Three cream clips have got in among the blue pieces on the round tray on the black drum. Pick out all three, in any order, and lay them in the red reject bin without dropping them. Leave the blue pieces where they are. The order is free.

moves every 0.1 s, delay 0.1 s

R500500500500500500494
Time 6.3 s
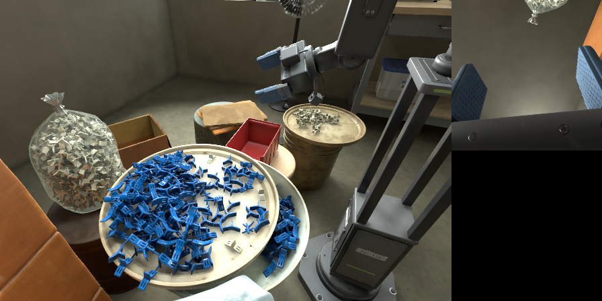C538 R518552386414542530489543410094

R496507500500498497500
R489517500501494492487
R484525500502491487500
R481529499502490485483
R481531499502489485500
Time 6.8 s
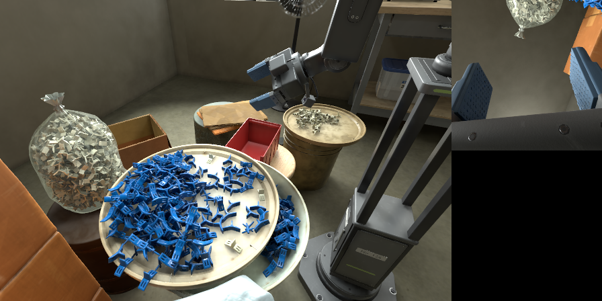C538 R512562386419555522506545411073

R481530499503488486493
R482529499503487486500
R483528500504487486494
R484528500504487486500
R484527500504486487494
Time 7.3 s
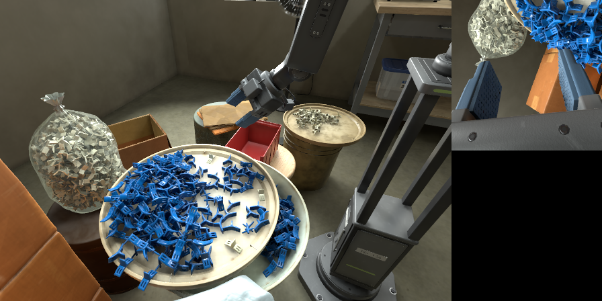C538 R502577386433574509538545419060

R484526500505486488500
R484525500506486488500
R487522500505488486500
R492517500503491484493
R493515500503492485500
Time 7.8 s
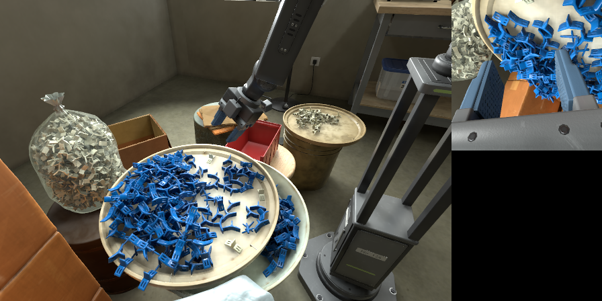C538 R495590386452588502566537434047

R491516500504490487494
R488519500505488491500
R485522500506486497497
R486521501505486500500
R488517501504489499500
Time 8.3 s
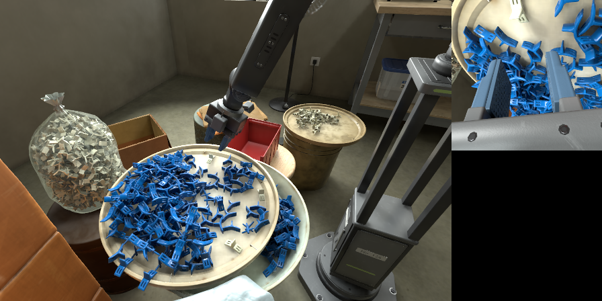C538 R488600386464593502583533454038

R492510501502493498500
R497504500501497499500
hold
hold
R500501501500500500492
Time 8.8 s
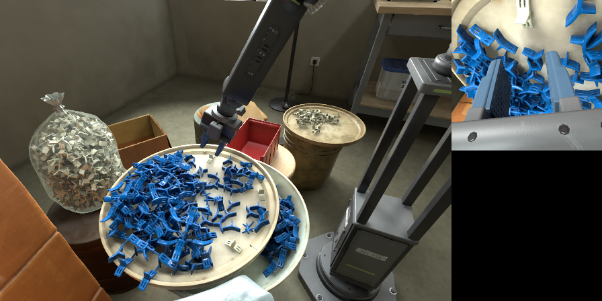C538 R486603387466594501586532460038

R498509509501500500500
R496519517
R496524518501500501500
R497524512501500501500
R499520506
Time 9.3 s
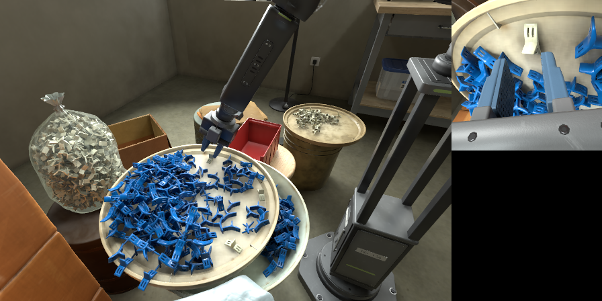C538 R485612393465594503586533461030

R500514503
R500507501
hold
hold
R500500500500500500480
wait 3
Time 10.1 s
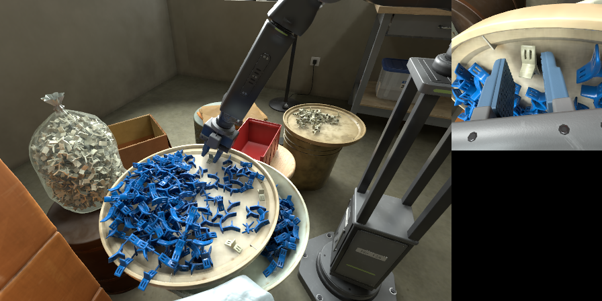C538 R485616394465594503586533461030

hold
hold
hold
hold
hold
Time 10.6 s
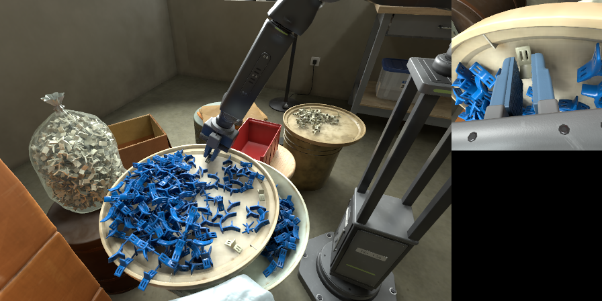C538 R485615394465594503586534461013

hold
hold
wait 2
R501483500
R502466502
R507458511501500499500
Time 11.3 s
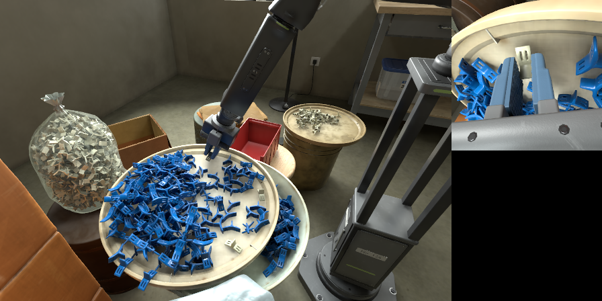C538 R485608394465594503586534461013

R517464522502500498500
R525478534502500498500
R530494541503501498500
R532504544503501497500
R533506544503501496500
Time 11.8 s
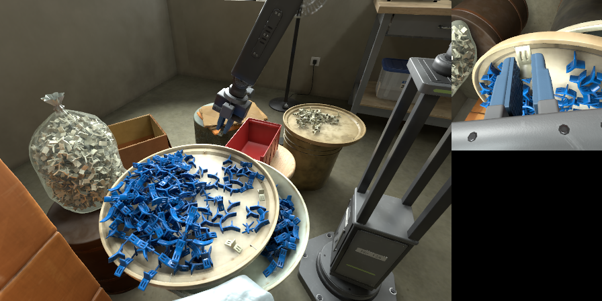C538 R498599411469595507587532462013

R533506545502502494500
R533506544501502492500
R534507544499502491500
R534508543498502490500
R534511542497502490500
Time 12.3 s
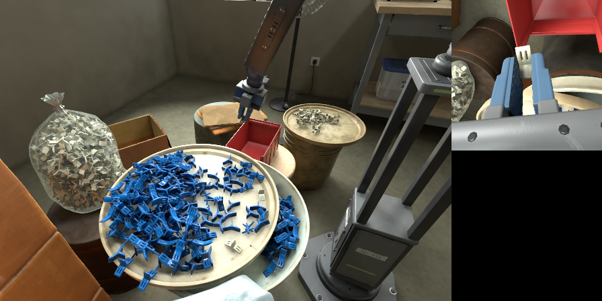C538 R516603434482598508589519459013

R533514541497502490500
R530518537496502491500
R526522531496502492500
R520522524497501494500
R514519517498501496500
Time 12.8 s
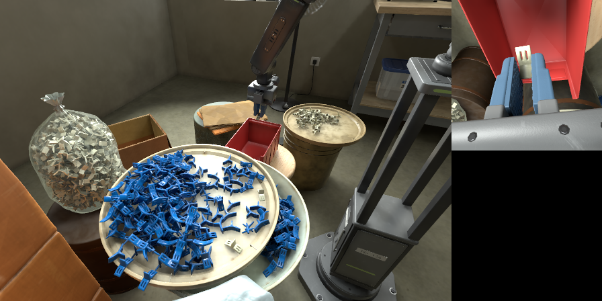C538 R532613452498600501589502455013

R507511509
R502504503
hold
hold
hold
R500516495
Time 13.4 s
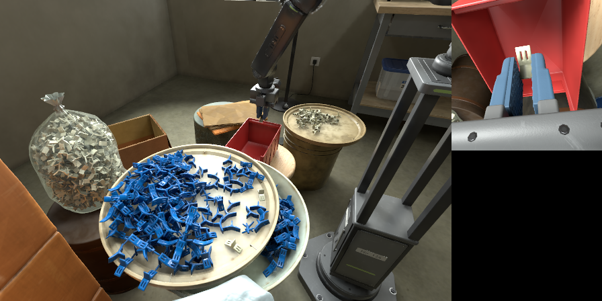C538 R533616455499600500589501455013

R501533491
R502545490500500499500
R501549492
R501550494
R501547496
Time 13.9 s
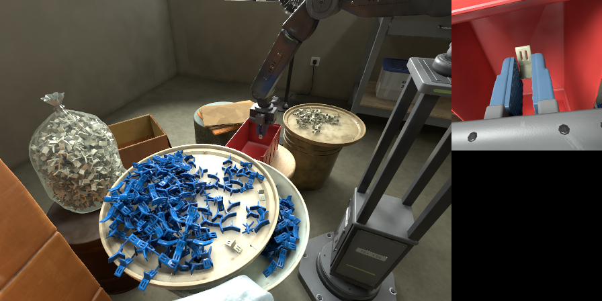C538 R534638450501600500589499455013

R500540498
R500532499
R500522500
R500514500500499500510
R500507500500500500508
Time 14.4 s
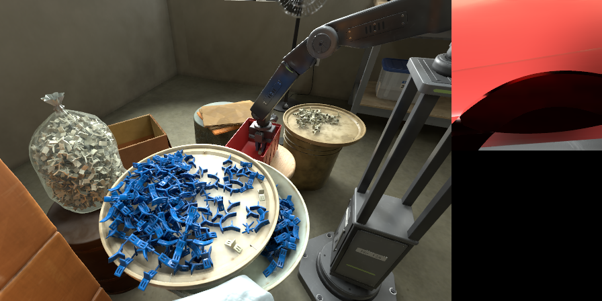C538 R534654450501600500589500455013

hold
R500500500
hold
hold
hold
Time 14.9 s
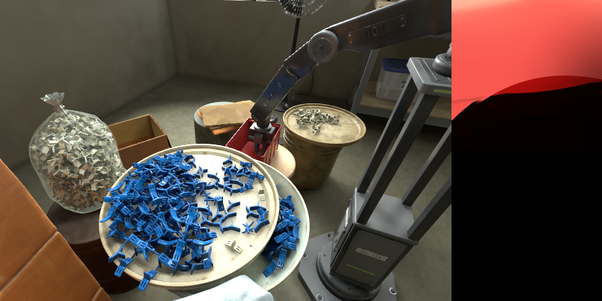C538 R534654450500600500589500455021

hold
R500486500500500501500
R500470501
R499456501
R500450499501499500500
R499447497501499501500
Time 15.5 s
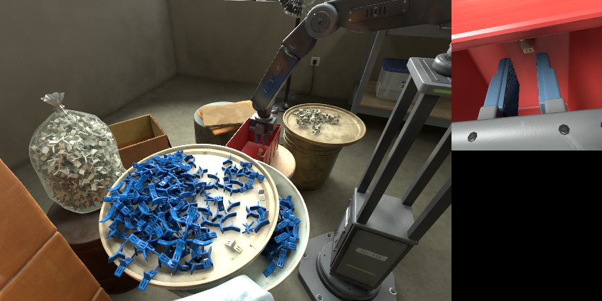C538 R534638450499600501589501455021

R498447493501498502500
R497449485501496502500
R496452478501494502500
R494459469502491503500
R492466462502488503500
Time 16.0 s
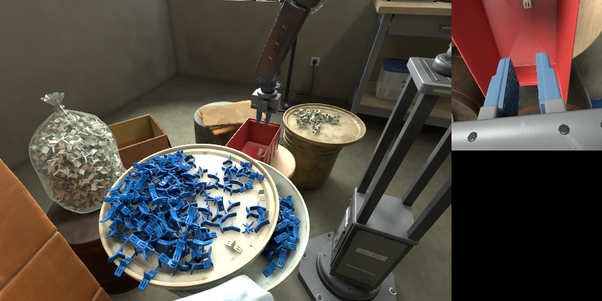C538 R532611441494600504593507464021

R491475455502486504500
R490482451502485504500
R490489448502484504500
R490494447501483503503
R490496447501482500500
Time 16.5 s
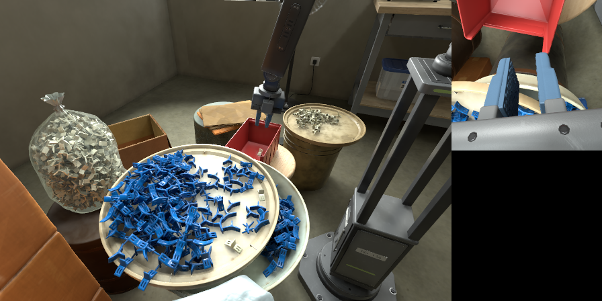C538 R526602415486599505599514492021

R490496446500482499500
R490497446500482499500
R491497446500482499500
R490496446500482500500
R490496446500482501500
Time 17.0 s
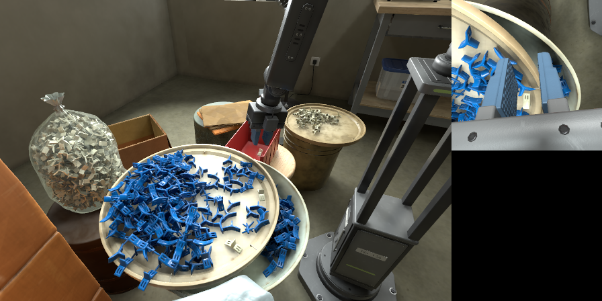C538 R521600386486599501596513525024

R490497446500483501500
R490496446500483502500
R490496446500483503500
R490496446500483503503
R490497446499484504500
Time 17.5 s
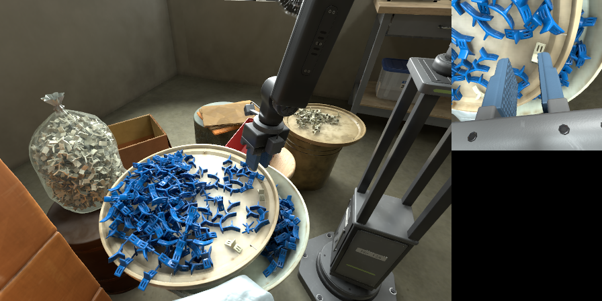C538 R515598358483598497583516554024

R490499446499485504500
R490503446499485504500
R491507446499485504500
R492511450499487504500
R492513456499489504500
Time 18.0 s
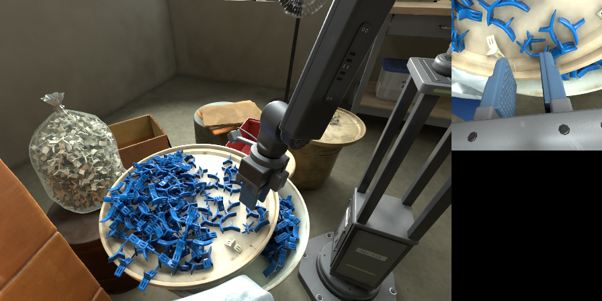C538 R510601330478597490564522574027

R493513465498491503500
R495512473499494503500
R498507485499497502500
hold
R500500499
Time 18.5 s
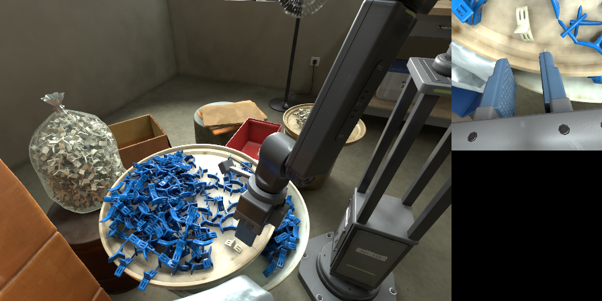C538 R508605318475596486555526579027

hold
hold
R490507502501497501500
R480514504501494503500
R481518504501494503500
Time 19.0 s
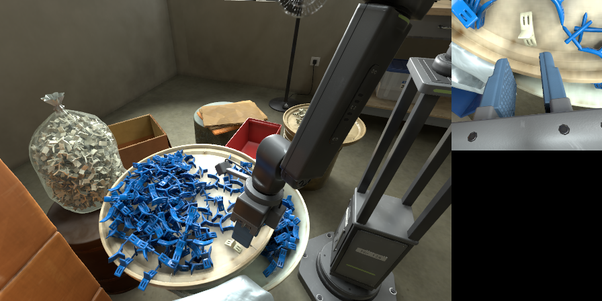C538 R504608319474595486551527582027

R488519503501496502500
R494517502
R498513500500500501500
R499507500
hold
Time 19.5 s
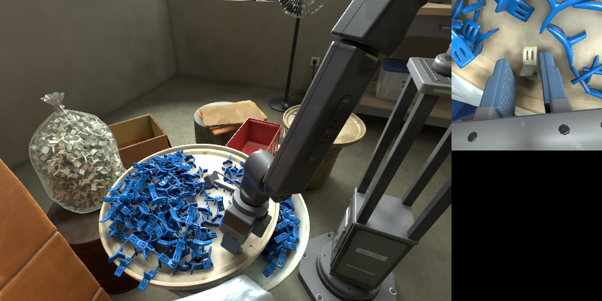C538 R500616319472595486548527583027

R500500500
R501500500500500500483
R500499500
hold
hold
hold
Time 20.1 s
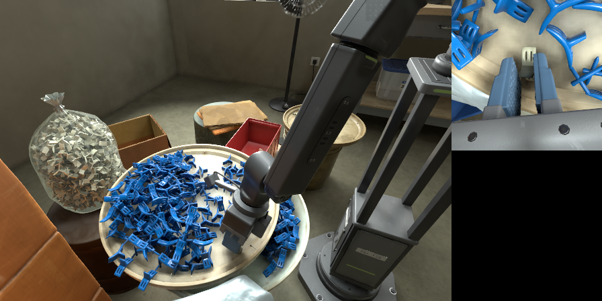C538 R500616319472595486548527583013

hold
hold
hold
R500482500
R500463501500499500500
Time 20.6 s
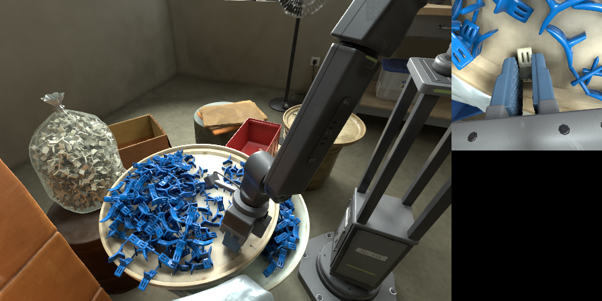C538 R500613319472595486548527583013

R501452508502496501500
R503454518504492501500
R503463528505488502500
R503476536507485502500
R505488540508483502500
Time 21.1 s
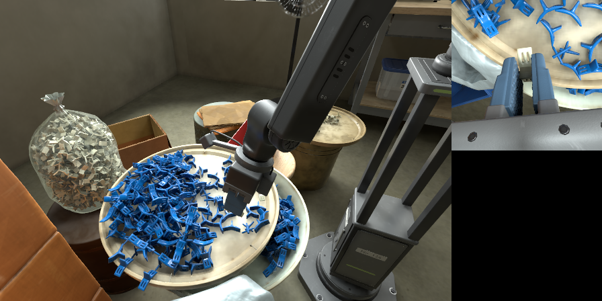C538 R502593330471595488533522592013

R505495541508483502500
R505500541508483501500
R504501542508483500500
R505502543508483499500
R505501543508483499500
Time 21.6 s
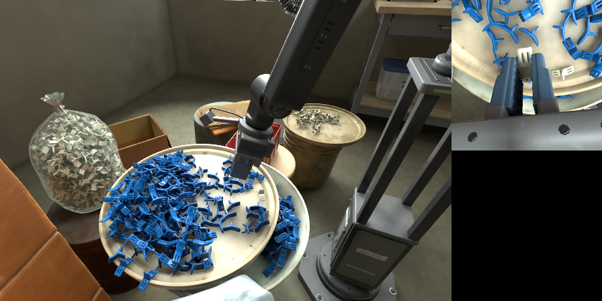C538 R504592352473596493502508600013

R506501544508483499500
R505501544508483500500
R505502545508482500500
R506502545508482499500
R506501545507483497500
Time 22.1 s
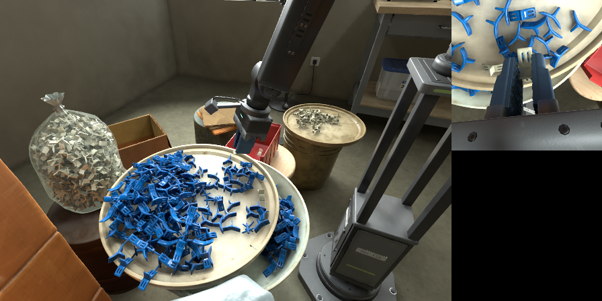C538 R508592376476597499470494595013

R506501544507483495500
R506501544506483495500
R506502544505483494500
R506502544504483494500
R507503544504482494500
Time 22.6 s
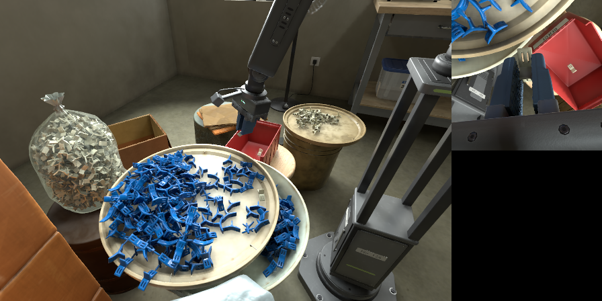C538 R511593399485599502441490580013

R506508544503482494500
R506514543502482494500
R506523541501483494500
R506531539500484494500
R505537533500486495500
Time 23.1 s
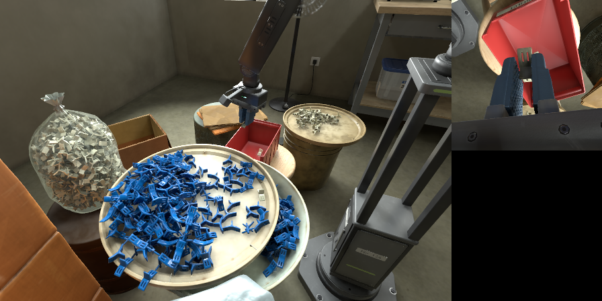C538 R515603422496600501418496557013

R504539526500488497500
R503534519500491498500
R502526515500494498500
R501514508500497499500
hold
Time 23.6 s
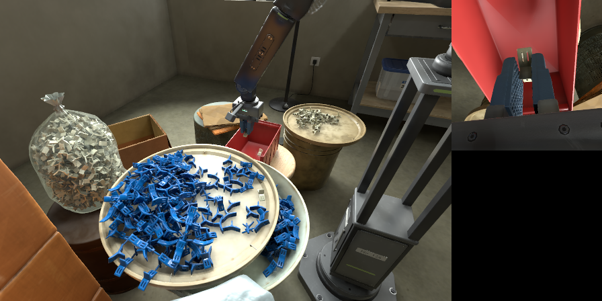C538 R516618431501600500411500545013

hold
hold
R500516500
R500533500
R501545500
R500547501
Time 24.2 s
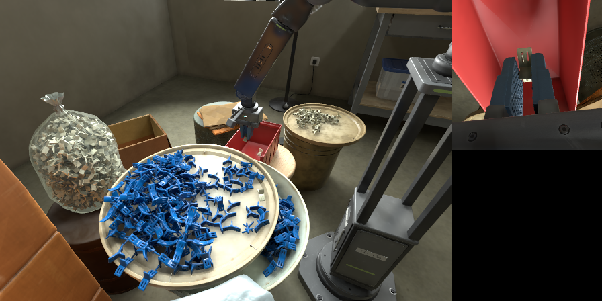C538 R516627431500600500411500545013

R501548501
R501545500500500501500
R501536500
R500527500
R499518500
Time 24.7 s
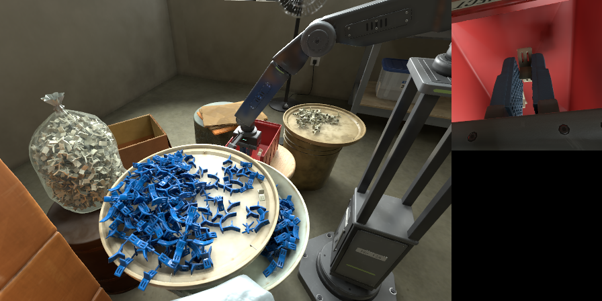C538 R517650432500600500411500545013

R500512500500500500508
R500505500
R500502500
hold
hold
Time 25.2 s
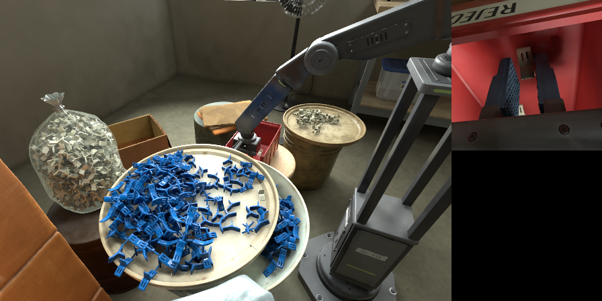C538 R517654432500600500411500545021

hold
R500488500
R499475500
R499461500500500501500
R500454500500500501500
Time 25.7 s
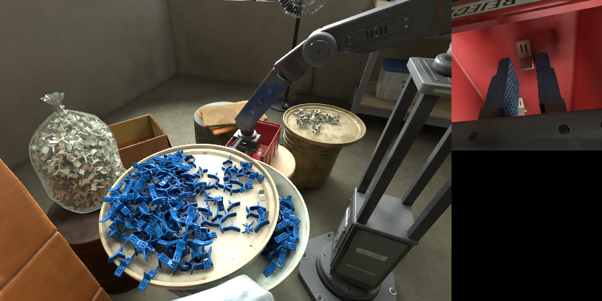C538 R516647432500600500411500545021

R500448500501500501500
R500447499
R500448496500500501500
R501449493500499501500
R501449489500498501500
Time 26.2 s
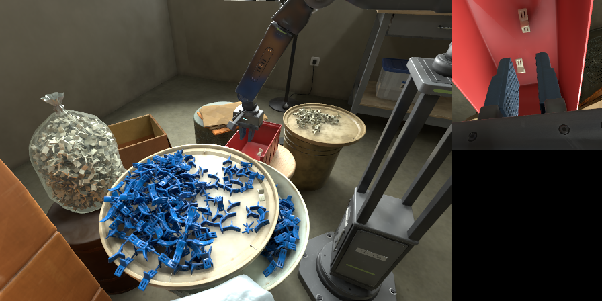C538 R517620431497600501411497545021

R501450485500497501500
R501457475500496501500
R502465465501494501503
R503476457501492501500
R503486451500490501504
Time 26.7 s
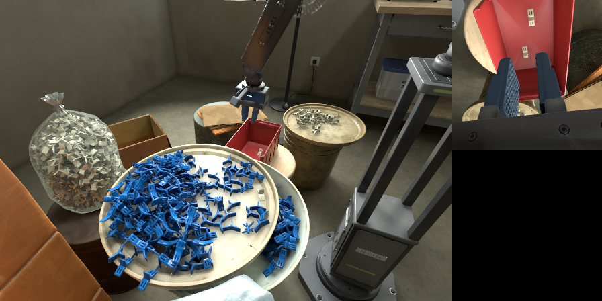C538 R517597418494600502407494537021

R503492448500489501500
R503493447500489500500
R503493448499489500500
R503495448499489500500
R503504448499488500500
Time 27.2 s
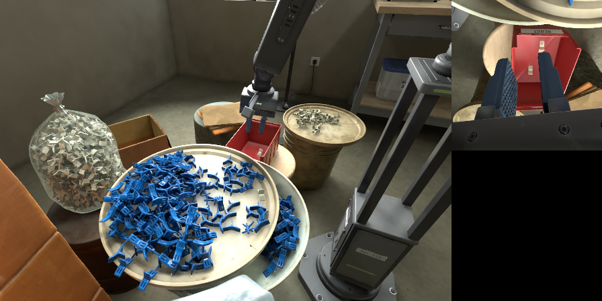C538 R519592390493600501402493518025

R503512450500488500500
R504519456500489500500
R503523462499491500500
R501521469499493501500
R501517477500494501500
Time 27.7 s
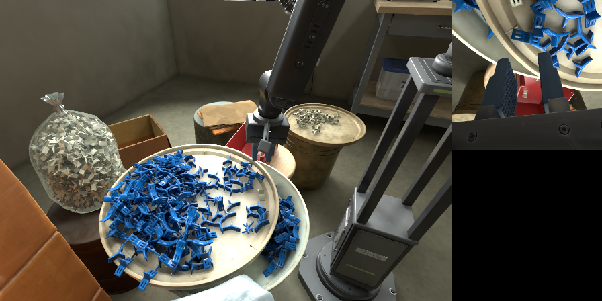C538 R520600366493600499400493499025

R501510488
R501503496
hold
hold
R500508490499499500500
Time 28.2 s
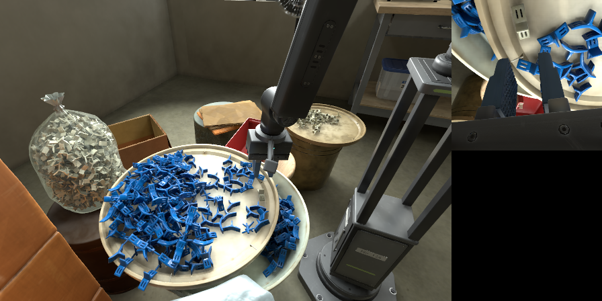C538 R520604362492600499400492495025

R499517481499498499500
R499522481
R500522487500499500500
R501518493
R500513497
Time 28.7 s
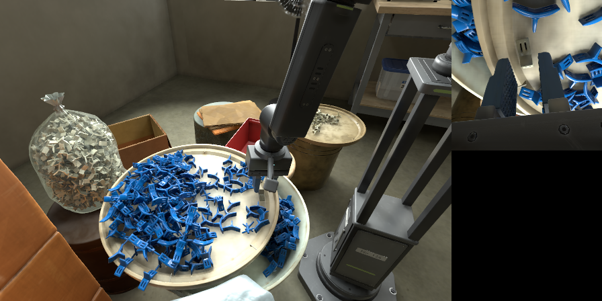C538 R520613354493600498401493492025

R500507500
hold
hold
R500500500500500500485
hold
hold
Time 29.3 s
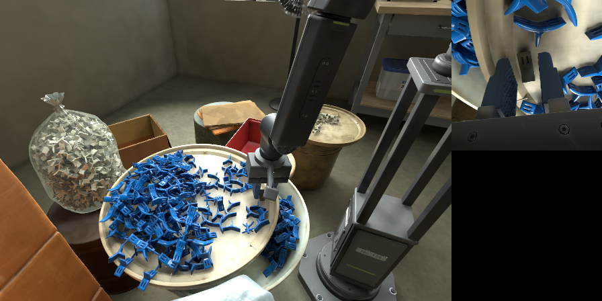C538 R520615354493600498401492492025

hold
hold
hold
hold
hold
R500482501
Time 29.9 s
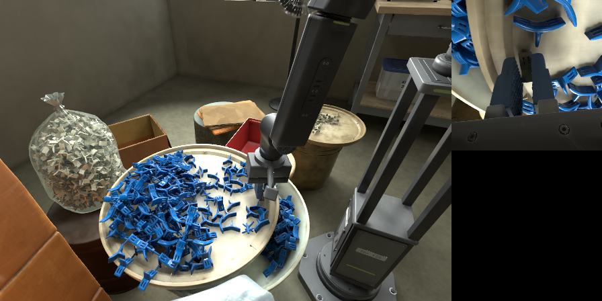C538 R520615354493600498401492492013

R500463504500501500500
R499456515500503500500
R500462529500505499500
R501476544500508499500
R501491553501511500500
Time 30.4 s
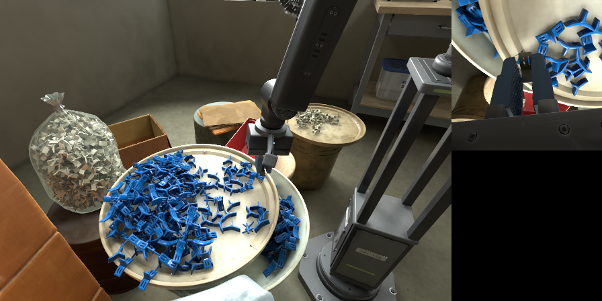C538 R520597366493600498400493500013

R500499556501512500500
R500501557501511499500
R500502557500511499500
R500502557500511499500
R501501557501511498500
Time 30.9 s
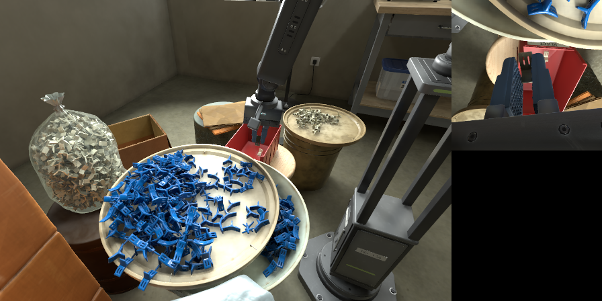C538 R521597396494600500402494521013

R501501557501510498500
R500503556500510498500
R500507556500509498500
R500515553500508498500
R501524549500507498500
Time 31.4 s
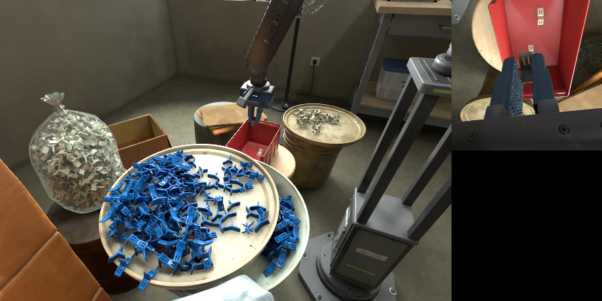C538 R521601425498600500407498537013

R501532540500506499500
R500536532500505499500
R500533522
R500527515500502500500
R500515507
